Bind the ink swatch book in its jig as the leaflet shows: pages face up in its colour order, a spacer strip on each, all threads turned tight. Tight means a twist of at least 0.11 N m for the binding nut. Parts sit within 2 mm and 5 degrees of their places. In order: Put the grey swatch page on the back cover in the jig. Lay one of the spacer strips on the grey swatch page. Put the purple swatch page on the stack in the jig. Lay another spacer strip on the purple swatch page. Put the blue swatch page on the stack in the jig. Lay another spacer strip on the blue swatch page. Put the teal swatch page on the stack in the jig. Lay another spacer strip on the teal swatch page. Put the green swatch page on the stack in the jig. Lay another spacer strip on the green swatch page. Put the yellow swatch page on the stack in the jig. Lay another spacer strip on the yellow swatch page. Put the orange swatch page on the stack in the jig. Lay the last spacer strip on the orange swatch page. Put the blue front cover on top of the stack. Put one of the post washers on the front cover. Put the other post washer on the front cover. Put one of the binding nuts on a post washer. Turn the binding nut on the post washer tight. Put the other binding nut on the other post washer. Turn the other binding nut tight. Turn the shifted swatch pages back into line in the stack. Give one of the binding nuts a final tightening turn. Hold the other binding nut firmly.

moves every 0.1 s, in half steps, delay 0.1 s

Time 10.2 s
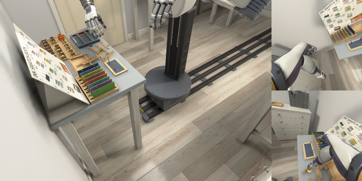C546 R444616487542589484498483402096t515488623i521606624m504606625r487607622l472604602e417582600 L519580432500600500569500572096t515512623i523395624m505394625r490431617l474419609e607574438

Lr500529451l504542454
Lr501507474l502515462
Lr501501493l500499482
Lr501500498l500500494
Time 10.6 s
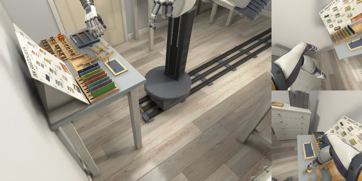C546 R444616487542589484498483402096t515488623i521606624m504606625r487607622l472604602e417582600 L519580432500600500569500572096t515512623i524395624m506394625r490461570l479461563e607574438

L485510500498510501500t500490501i500514501m500511500r500499496l500500496
L455532503495530502500t500488501i500515501m500512500
L430550505491548504500t500486501i500512500m500512500
L418558504489554505500t500488500i500511500m500512500
